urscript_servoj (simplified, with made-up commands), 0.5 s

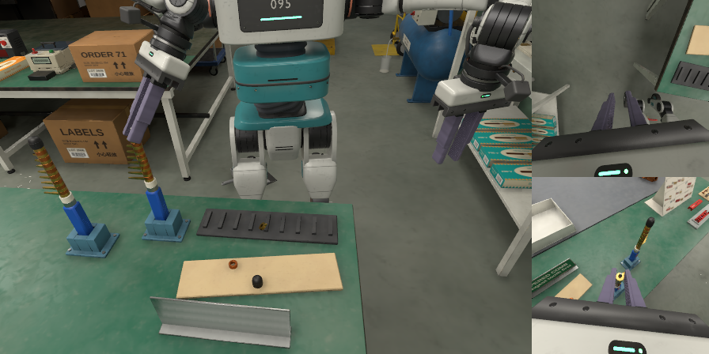R joints 133 40 -125 120 -96 93 126, 465 -303 274, 35 -51 -79, -83 -56 0, 18. L joints 96 58 -93 95 -82 96 -131, 457 324 177, -10 -3 -99, 21 -98 0, 26. Torso joints 363. Base. Camera 1028 -31 590, -79 -3 -62, 1 100 -6
right: servoj([2.3135, 0.6930, -2.1885, 2.0957, -1.6717, 1.6177, 2.2024])
right: rq_move(218)
left: servoj([1.6707, 1.0103, -1.6221, 1.6507, -1.4329, 1.6676, -2.2859])
left: rq_move(203)
set_torso([0.363])
set_base([0.000, 0.000, 0.0000])

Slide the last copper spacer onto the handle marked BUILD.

right: servoj([2.3260, 0.6764, -2.1659, 2.1061, -1.6420, 1.6333, 2.2157])
right: rq_move(198)
left: servoj([1.6705, 1.0112, -1.6221, 1.6509, -1.4329, 1.6673, -2.2865])
set_base([0.000, 0.000, -0.0001])
